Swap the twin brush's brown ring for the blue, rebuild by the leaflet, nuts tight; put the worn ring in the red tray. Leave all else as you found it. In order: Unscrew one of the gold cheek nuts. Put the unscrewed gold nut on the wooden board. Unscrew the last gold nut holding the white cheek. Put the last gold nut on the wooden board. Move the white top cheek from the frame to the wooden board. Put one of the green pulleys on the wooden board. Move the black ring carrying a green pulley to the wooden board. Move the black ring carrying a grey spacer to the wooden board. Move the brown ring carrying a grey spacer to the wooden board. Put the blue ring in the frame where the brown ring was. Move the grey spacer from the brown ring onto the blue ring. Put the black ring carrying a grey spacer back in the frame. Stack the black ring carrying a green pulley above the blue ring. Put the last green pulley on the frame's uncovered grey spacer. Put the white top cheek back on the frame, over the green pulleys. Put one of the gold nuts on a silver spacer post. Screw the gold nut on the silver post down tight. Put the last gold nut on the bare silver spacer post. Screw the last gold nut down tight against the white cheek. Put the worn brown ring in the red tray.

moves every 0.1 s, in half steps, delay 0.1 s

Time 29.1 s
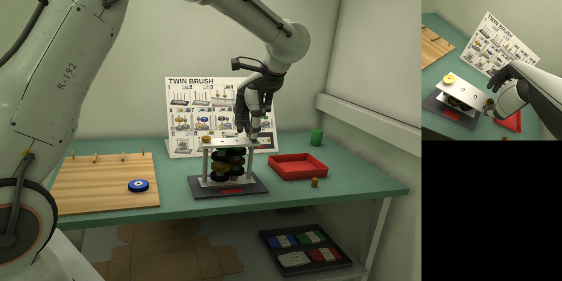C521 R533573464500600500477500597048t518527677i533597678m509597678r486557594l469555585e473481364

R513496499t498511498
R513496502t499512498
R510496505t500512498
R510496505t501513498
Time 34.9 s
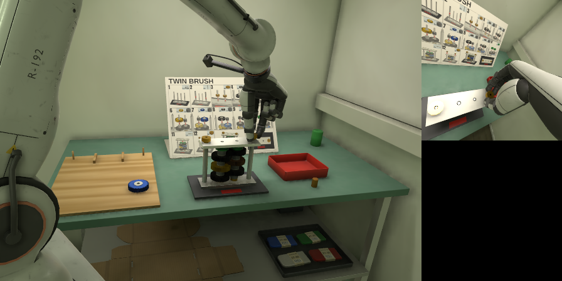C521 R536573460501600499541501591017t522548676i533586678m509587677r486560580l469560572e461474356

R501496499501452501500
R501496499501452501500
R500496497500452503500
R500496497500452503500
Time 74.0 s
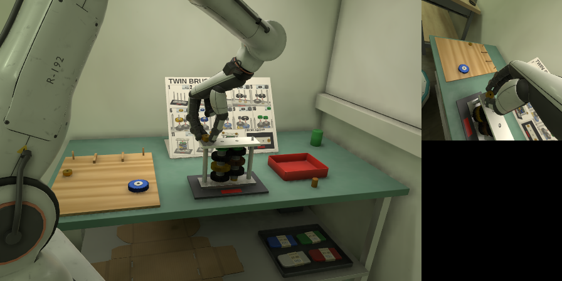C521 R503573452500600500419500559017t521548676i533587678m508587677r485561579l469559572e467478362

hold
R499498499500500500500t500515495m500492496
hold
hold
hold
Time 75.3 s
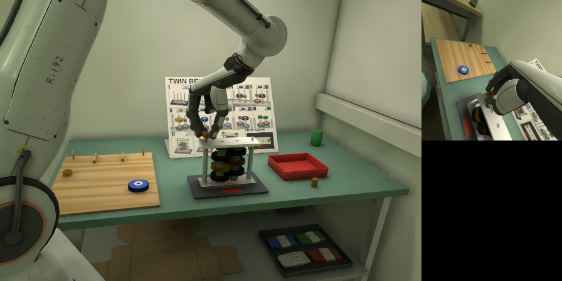C521 R503570452500600500419500559017t521548676i533586677m508587676r485561579l469559572e467478362

hold
R500498497
hold
R500494497
R500488497i499493498m500492496
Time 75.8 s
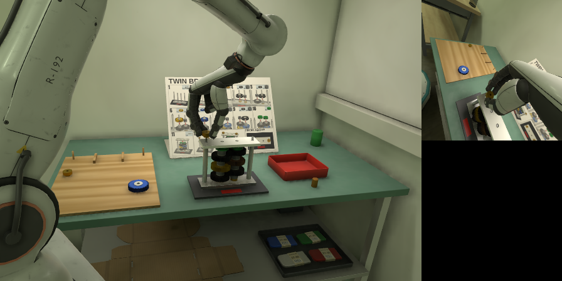C521 R503570452500600500419500559017t521548676i533586677m508587676r485561579l469559572e467477362

R487480501500502500500
R466472505500504500500
R439484511500506500500
R416510516500510500500
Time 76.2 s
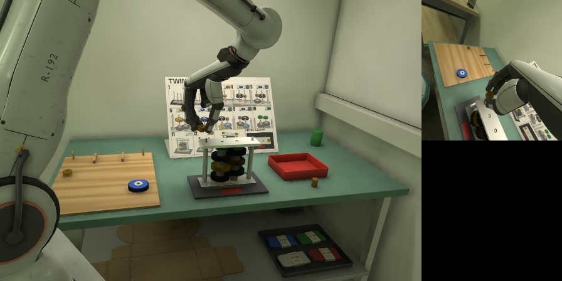C521 R498566453500600500421500561017t521548676i534587678m508587676r485561579l469559572e464476361

R402534518500512500500
R400544519503512500500
R403548519503510500500
R406552517501510501500
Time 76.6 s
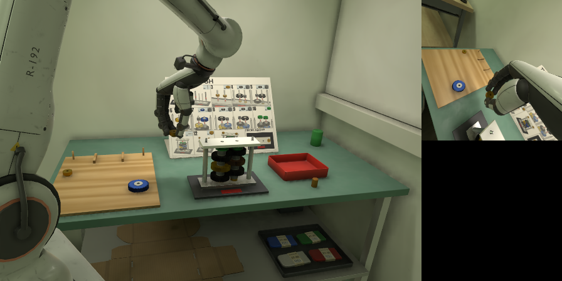C521 R477574458501600499426501567017t521548676i534587678m508587676r485561579l469559572e456473357

R405556518503510500500
R407558518503510500500
R409558517504510502500
R409562517504512502500
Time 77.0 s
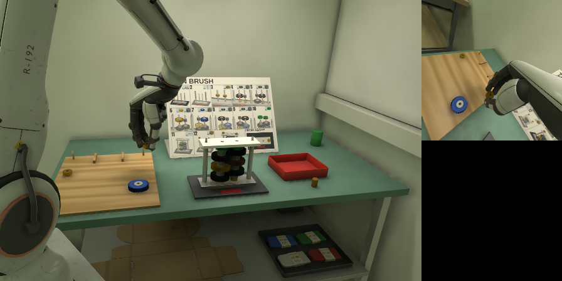C521 R457587462501600499431502573017t521548676i534587678m508587676r485561579l469559572e450472358

R420566514504510502500
R436574511503508500500
R462564506
R483544499
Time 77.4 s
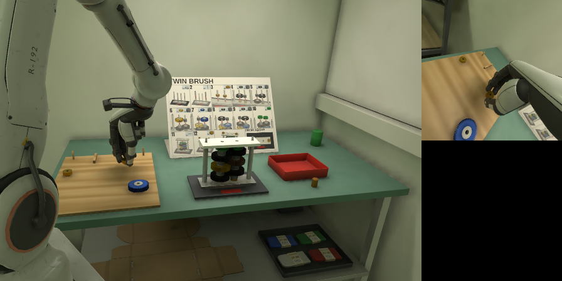C521 R441602465501600498437502577017t521548676i534587678m508587676r485561579l469559572e447474363

R496522498
R500508497
Rt500509498i499495499m500494498
R503498497501500501500
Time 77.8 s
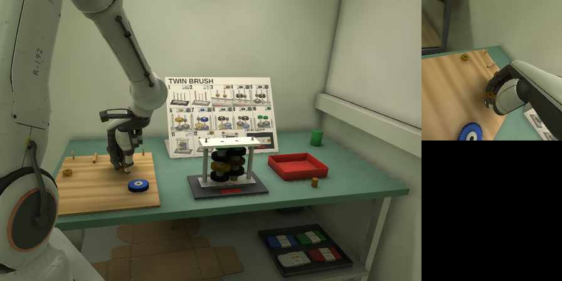C521 R440607466501600500437501577017t521548676i534587678m508587676r485561579l469559572e447475367

hold
Rt501510497
R499500499
R499506499
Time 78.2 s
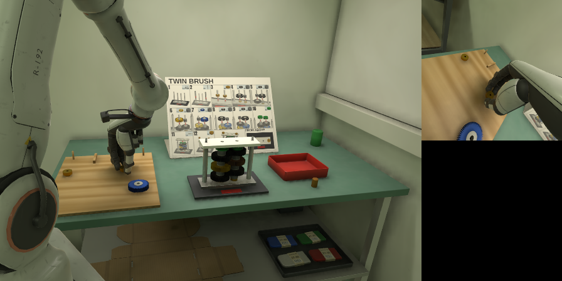C521 R440607466500600500437500577018t521547676i534586678m509587676r485561579l469559572e447475367

R499508499
R500510497
R500510497
R500498497t501512497i499495498m500493497
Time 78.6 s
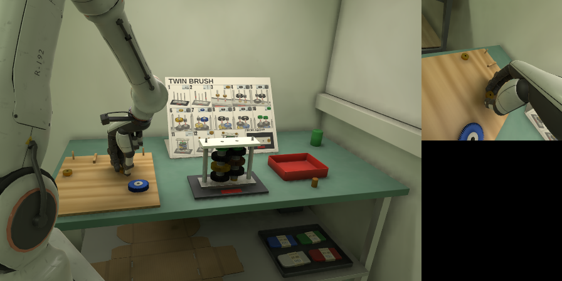C521 R440608466500600500437500577018t521547676i534586678m509587676r485561579l469559572e448476368

Rt501513496i499494498
hold
hold
hold
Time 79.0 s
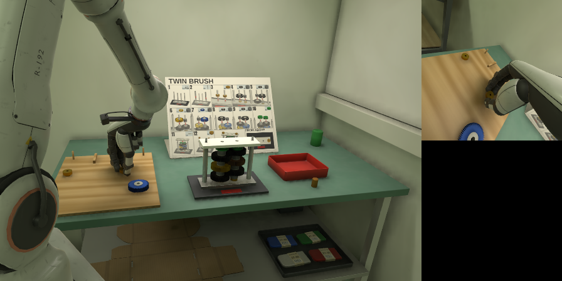C521 R440608466500600500437500577017t521548676i534586678m509587676r485561579l469559572e447476368

hold
Rt501510498i499495499m500494498
R501500499t500504499i500498499m500498499
Rt500499500i500501500m500501500
Rt500499500m500501500
Rt500498500i500502500m500502500
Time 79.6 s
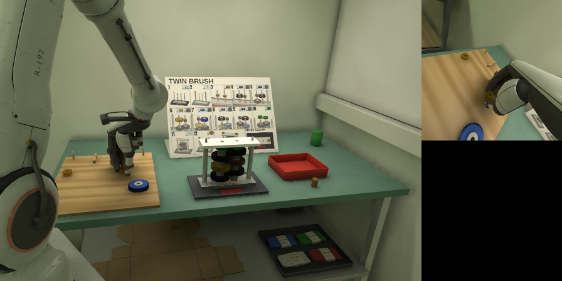C521 R440608466500600500437500577020t521547676i534587678m509588677r485561579l469559572e447476368

Rt500497500i500502500m500502500
Rt500493500i500506500m500505500r500499501l500499501
Rt500491500i500508500m500506500r500498506l501498505
Rt500491501i499508500m500504501r500498505l500498504
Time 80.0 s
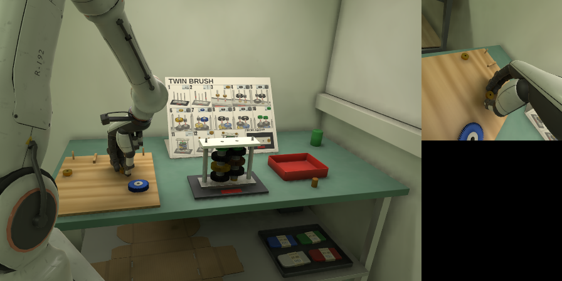C521 R440608466500600500437500577027t521543676i534591678m509592677r486560580l469559573e447476368

R500494497t500492501i499507500m500502501r500498509l501498508
R500474497t501487501i499511500m500507501l500499505
R504452496500502500500t501486500i500512500m500512500r500499507l501500504
R523436495500506500500t500486500i501513500m500517500r500500503l501500502
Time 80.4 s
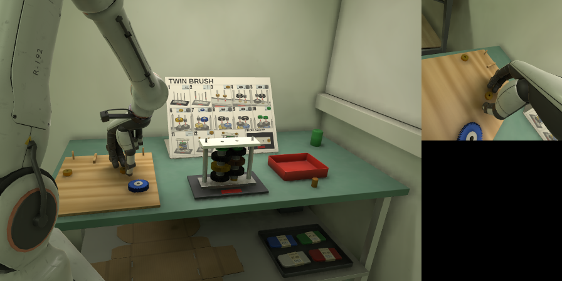C521 R440605466500600500437500577049t521531677i533603678m509599678r486558590l469556581e447475366

R546430493500508500500t500490500i501510500m500513500r500500503l501500502
R567434489500510500500m500508500l500500502
R582440489500512500500l500500502
R590446487499514501500
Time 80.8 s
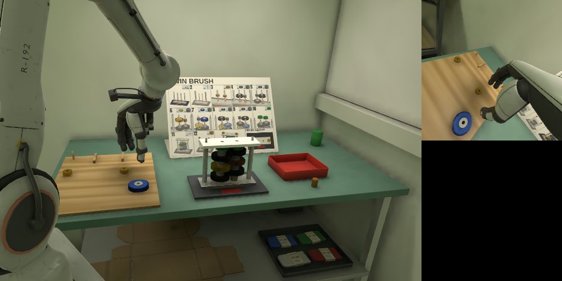C521 R451591464500600501442499581074t521519677i534614678m509614678r486557593l469556583e447472358

R592448487497516500500l501499501
R590450487499516499500
R592450488499514499500
R591452486499514499500
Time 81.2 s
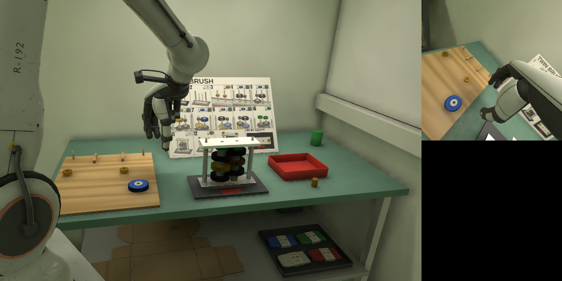C521 R470580462500600501452499587075t521518677i534615678m509615678r486557593l470555584e449470352

R592452488499514499500
R592454488499514499500
R595456488499516499500
R597460486499516499500
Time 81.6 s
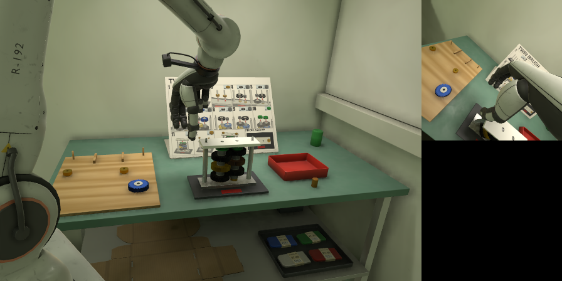C521 R490570460499600501461499592075t522518677i534615678m509615678r486557593l470555584e452470351

R594466486499516499500
R594478486499516499500
R592492488499516499500
R570518490499512499500
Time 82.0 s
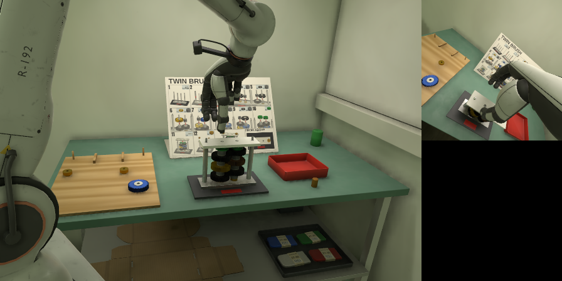C521 R511564457499600500473500596075t522518677i534615678m509615678r486557593l470555584e458472352

R540532493
R516524496500502497500
hold
hold
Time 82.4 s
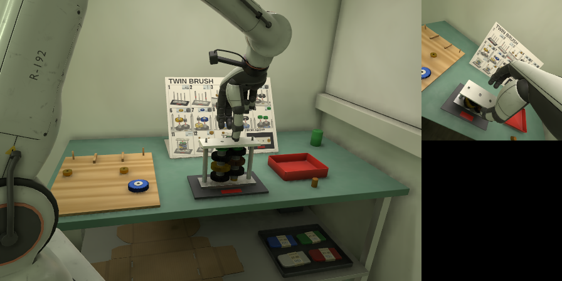C521 R519569456499600499477500597075t522518677i534615678m509615678r486557593l470555584e463474355

R499498499501500499500
hold
hold
R500518497t500504500i500497500m500497500
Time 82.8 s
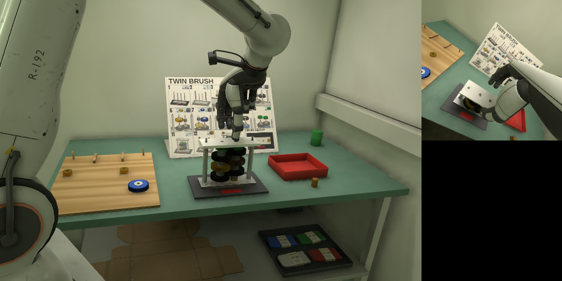C521 R519569456500600500477500597075t522518677i534615678m509615678r486557593l470555584e463474355

R500536497t500505500i500495500m500495500
R499540499
R499530499t500505500m500498500l500500499
R497516497t500501500m500499500l501500500
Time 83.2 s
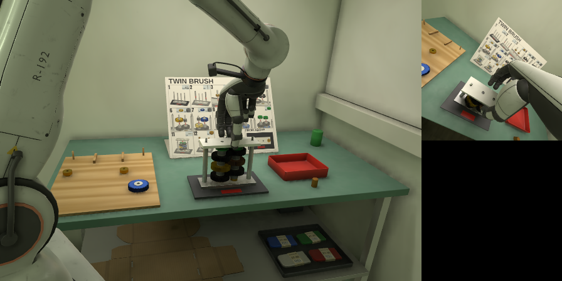C521 R519576456500600500477500597066t522522677i534610678m509610678r486557593l470555584e464474356

R499504496t500504499i500498500m500497499
Rt500499500i500499500m500499500l500500501
hold
Rt499501501i500498501m500498501
R499500499t500508500i500493500m500492500
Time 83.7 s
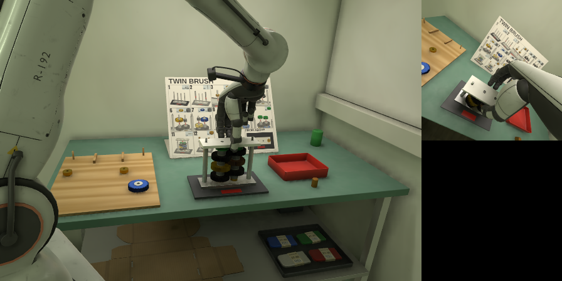C521 R519577456500600500477500597064t522524677i534609678m509609678r486557593l469555585e464475356

Rt500512500i500488500m500489500l501500500
R500500497t500505499i500497499m500498499l501500499
Rt501510498i499497499m500496498r500500496l501501497
Rt501518496i499494498m500493497l501501496
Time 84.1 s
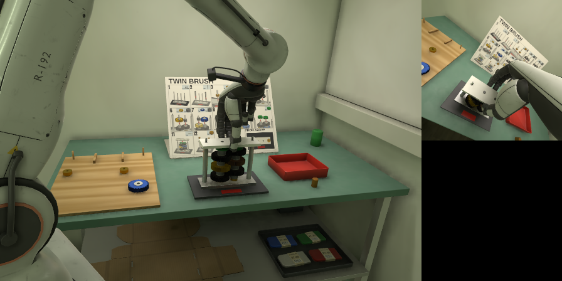C521 R519578456500600500477500597053t521529677i534603678m509604678r486557593l470555584e464475357

Rt501519496i499491499m500491498r500500496
R499492499i499490499m500490498r500500496l501501496
R499470499r500500496
R494446500r500501496l501501497
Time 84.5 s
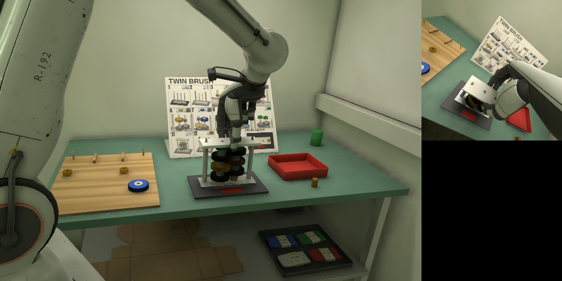C521 R519577456500600500477500597051t522531676i534603678m509603678r486557588l470557579e464475357

R477438505t501518496m499490497r500501496l500501497
R453448514
R424472524r500501496l500501497
R403498531
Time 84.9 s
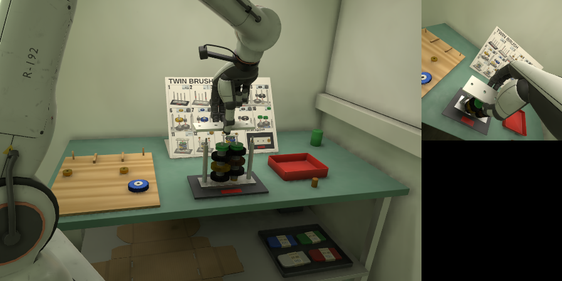C521 R512566459500600500477500597050t521531676i534603678m509603678r486558584l470558576e460472353

R394516533r499501497l500501497
R397522533
R398528532r499502498
R400532531
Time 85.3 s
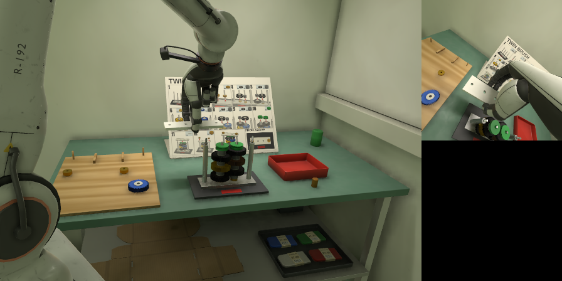C521 R490570466501600499477501597050t521531676i534603678m509603678r486559580l469559573e452471352

R400536531
R401536532
R398538532
R403540531
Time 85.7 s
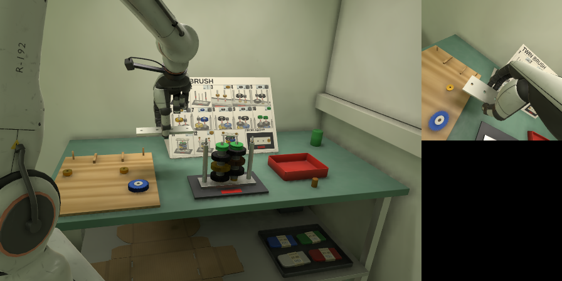C521 R468578474501600499477501597050t521531676i534603678m509603678r485560580l469559572e448471354

R403540531
R403540531
R403542531503498503500
R403542531
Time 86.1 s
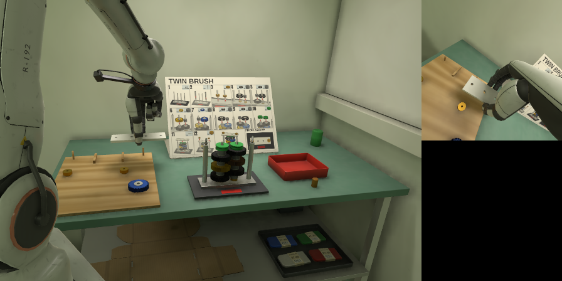C521 R446587481501600499477501597050t521531676i534603678m509603678r485560580l469559572e444472360

R404546529
R409548528503500500500
R426554523
R446556518
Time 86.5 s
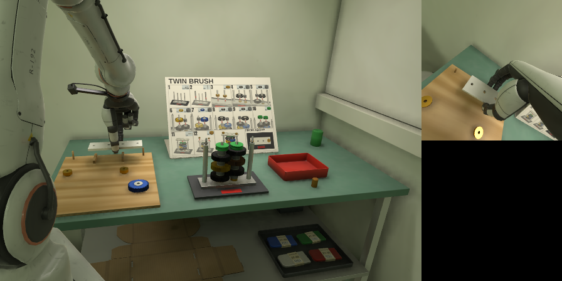C521 R426598488501600499476501597050t521531676i534603678m509603678r485560580l469559572e440476369

R474546508
R493530501
R501512499
hold
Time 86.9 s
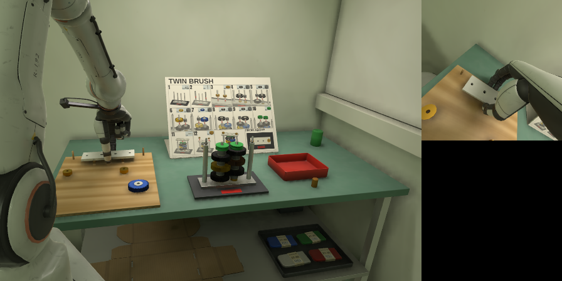C521 R421607489500600500476500597050t521531676i534603678m509603678r485560580l469559572e437479376

hold
hold
hold
R501500499t500509499i500495499m500495499
R501502499t499500500i500499500m500499500
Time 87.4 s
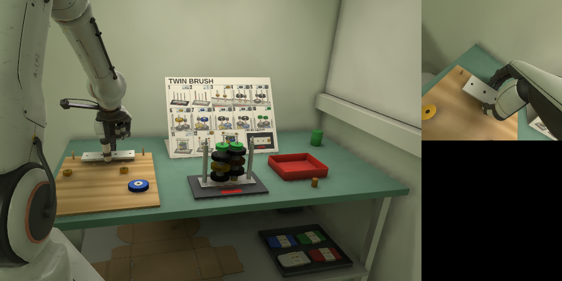C521 R421607490500600500476500597051t521531676i534603678m509603678r485560580l469559572e437480376

Rt500499500i500501500m500501500
Rt500499500i500502500m500502500
Rt500499500i500503500m500503500
Rt500498500i500503500m500503500
Rt500493500i500506500m500506500r500500504l501498504
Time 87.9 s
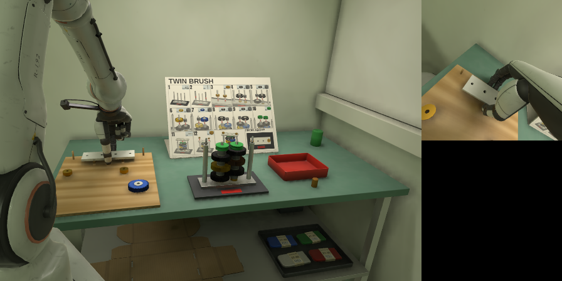C521 R421608490500600500476500597056t521528676i534606678m509606678r485560580l469559572e437480377

Rt500501500i500498500m500499500r500497513l501496511
R500480497t500505500r500497513l501497511
R500456497t500501500i500499500m500499500l501499508
R514438492t500501500i500499500m501500500
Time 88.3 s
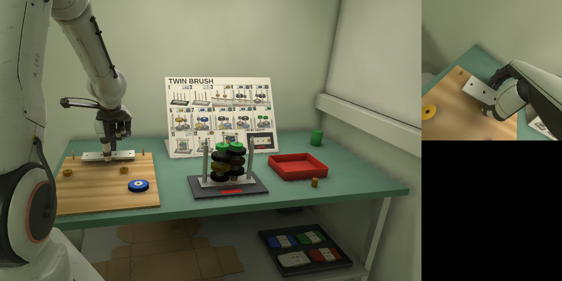C521 R421605490500600500476500597055t521529676i534605678m509606678r486557592l470555583e437479376

R537436484t501507499i499496499m500496499r500500499l501500499
R562440475t500501500i500498500m500497500r500500501l501500500
R580446469t500506499i500497499m500497499r500500499l500500499
R590454465t500496501i500501501m500501501r500500501l500500501
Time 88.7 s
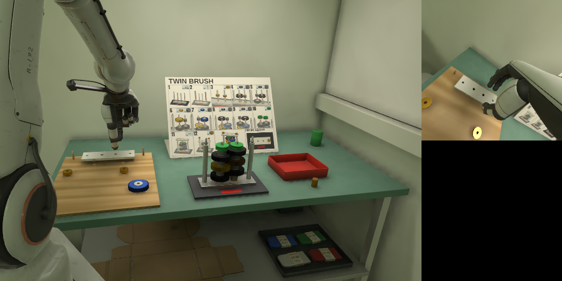C521 R431592486500600501476499597050t522532676i533603678m509604677r486557593l470556584e440475367

R592458463i500501500
R592460463m500501501
R595460464t500499500
R595462464
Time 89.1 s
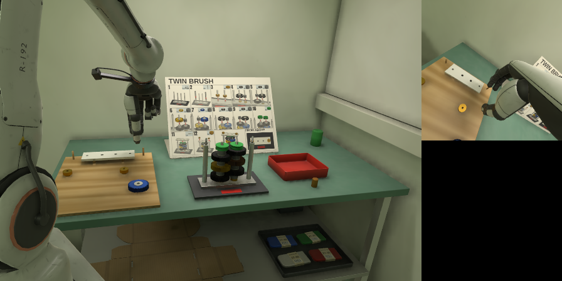C521 R450583479500600501476499597054t522529677i534604678m509605678r486557594l470555585e444471358

R595464464
R596464462
R596464462
R596464462
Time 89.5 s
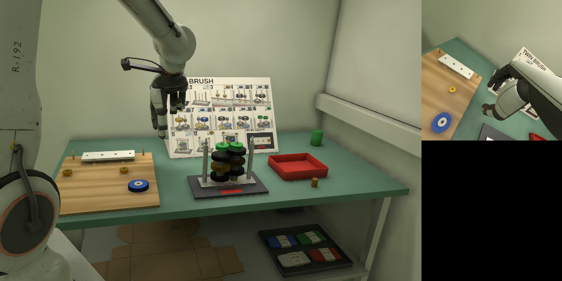C521 R470575471499600501476499597054t522529677i534604678m509605678r486557594l470555585e447470352

R598466461
R599468462
R599472462
R599480462
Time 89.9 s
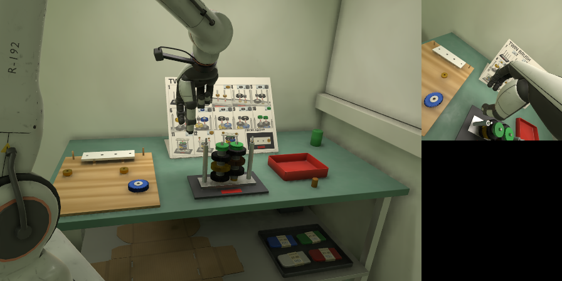C521 R491568463500600501476499597054t522529677i534604678m509605678r486557594l470555585e451470350

R598486461499502499500
R585500467
R563518474
R537520484
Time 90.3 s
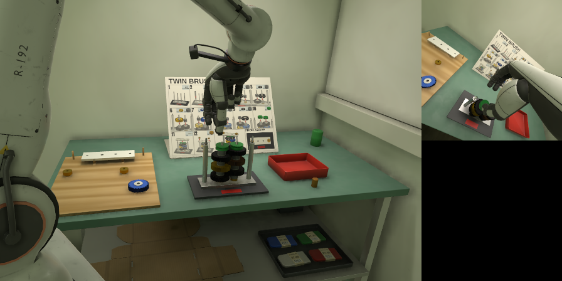C521 R511567456500600501477499597054t522529677i534604678m509605678r486557594l470555585e456471351

R513510493
R501500499499500499500
R499498499
Rt500501500m500498500
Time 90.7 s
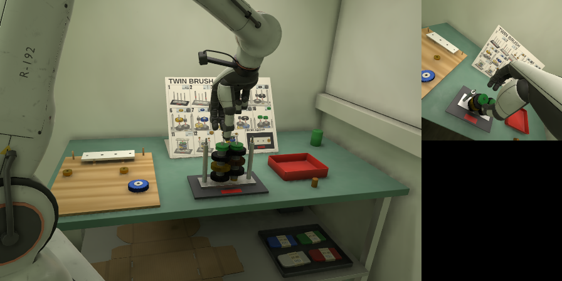C521 R514569455500600500477500597054t522529677i534604678m509605678r486557594l470555585e459472352

R500514497t500505500i500496500m500495500
R500534497
R499546499i500496500
R499540499t500503499i500499500m500498499
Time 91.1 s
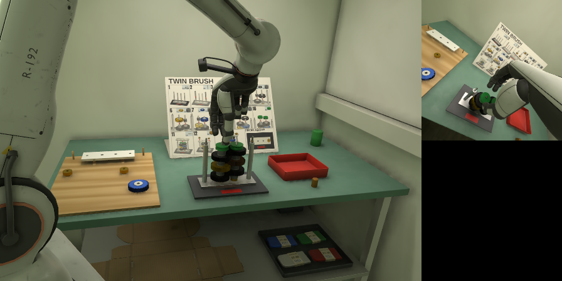C521 R514574455500600500477500597045t522533677i534601678m509600678r486557594l470555585e460473353

R499524499t500499500m500499500
R500508497t499500500i500499500
hold
hold
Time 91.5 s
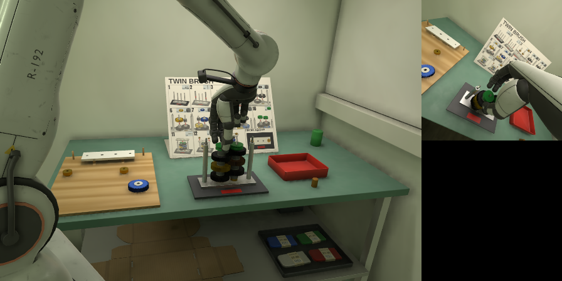C521 R514579455500600500477500597044t521534676i534599678m509599678r486557594l470555585e462473355

Rt500501500m500499500
R499500499t500506500i500495500m500493500
Rt500512500i500489500m500489500
Rt500510500i500489500m500495500
Rt500499500i500496500
Rt501503499i500501500m500497499
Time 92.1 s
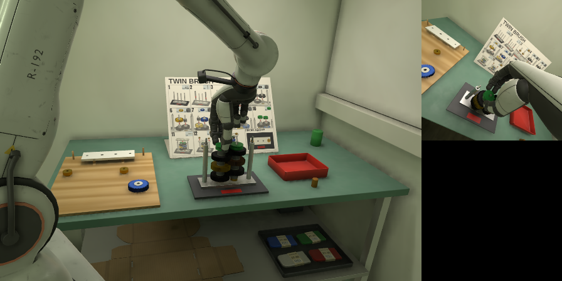C521 R514579455500600500477500597031t521540677i534591678m509592679r486557594l470555585e462473355

R500494497t501508498i499499499m500495498r500500497l500500498
R500470497t501510498m500495498r500500496l501500496
R496444498i499497499m500495498r500500496l501501496
R483438502499496499500r500500496l501501496
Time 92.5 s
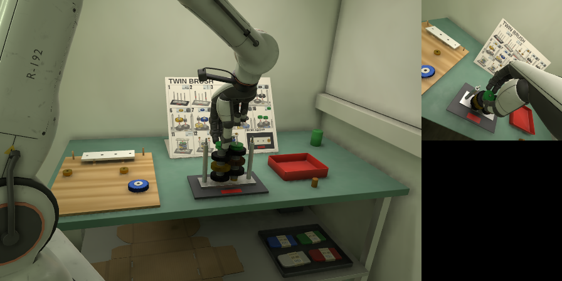C521 R514577455500600500477500597031t522540677i534592678m509592678r486557591l470556583e461473354

R466446507499492499500r500501496l501501496
R439472516500486500500t500510498i500496499m500494498r500501496
R416498521500482500500r500501496l500501497
R407520524499480501500r500501496l500501497
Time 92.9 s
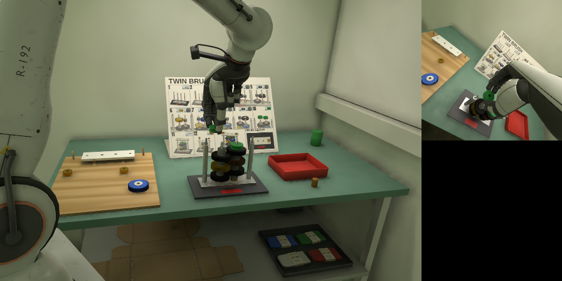C521 R506566457501600500471500596031t522540677i534592678m509592678r486558586l470557578e456471351

R407530524501480501500t500511497i499496499r500501496l500501497
R410538524501480501500m499493498r500501496l500501497
R414542523501482501500t501511497r500501497
R412548523501482501500
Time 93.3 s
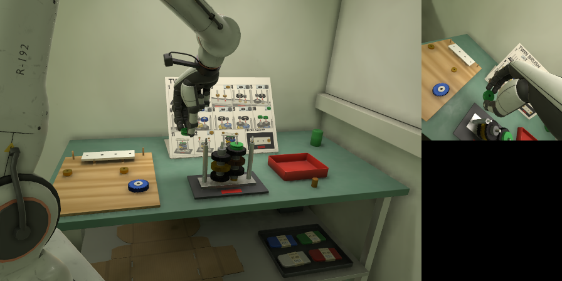C521 R486572463501600500457501590030t521540677i534592678m509592678r486559582l469558574e453471353

R416548521501482501500r499502499l500501499
R419552521501482501500
R423558520501482501500
R430568516501486501500
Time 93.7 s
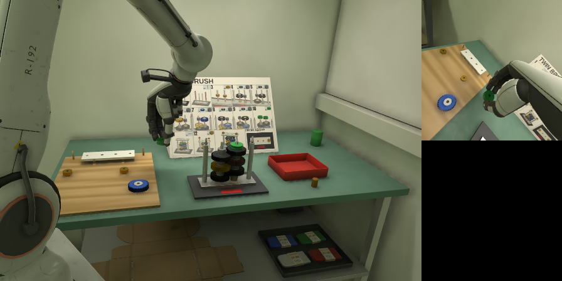C521 R468584468501600499445501584030t522540677i534592678m508592678r486560580l469559572e452473359

R440576515503488503500
R462576509503492503500
R483568502
R496552498503498500500
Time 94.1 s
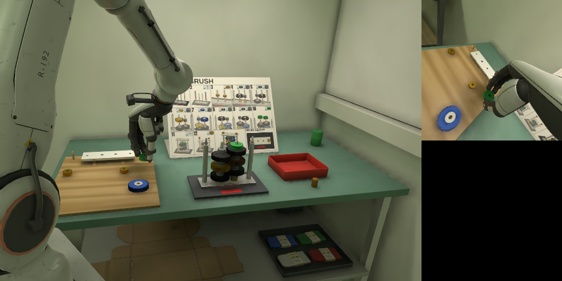C521 R455600472501600499437501578030t522540677i534592678m508592678r485561580l469560572e452477369

R500532497
R501514499
hold
R500498497t499511498m500494498r500501499
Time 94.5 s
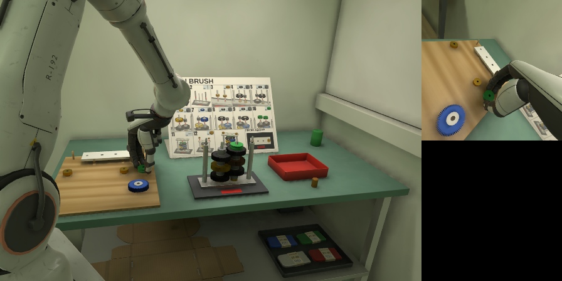C521 R454608472501600500437501577030t522540677i534592678m508592678r485560580l469560572e453479373

hold
hold
R501502499
R501506499
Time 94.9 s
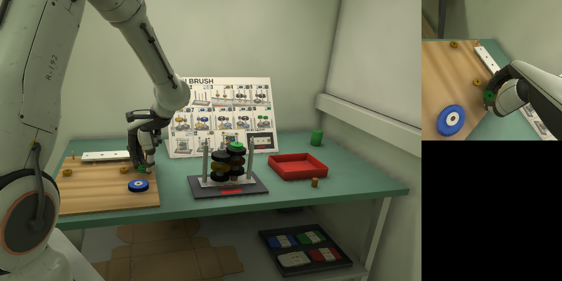C521 R454608472501600500437500577030t521540677i534591678m509592678r486561579l469560572e453479373

R500498497
hold
hold
hold
